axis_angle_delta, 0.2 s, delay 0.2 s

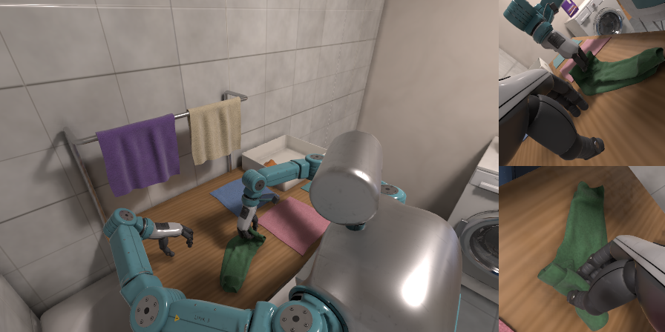R 476 -61 54, -2 -37 -93, 5 93 -37, 7, tips 15 36 124, 21 58 125, 4 58 125. L 588 183 97, -7 -19 -98, 31 93 -20, 46, tips 15 -16 124, 21 -77 125, 4 -77 125. Base. Camera 30 456 762, 57 -64 -51, -75 -66 -1

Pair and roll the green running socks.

right position: -0.1 0.6 0.1; rotation: -0.99 0.02 0.11 14.9; gripper: 0.0; thumb: 0.1 0.5 -0.1; index: 0.0 -0.4 -0.1; middle: 0.0 -0.2 -0.1
left position: 0.0 0.0 0.0; gripper: 4.7; thumb: 0.0 0.0 0.0; index: 0.0 -0.1 0.0; middle: 0.0 0.0 0.0
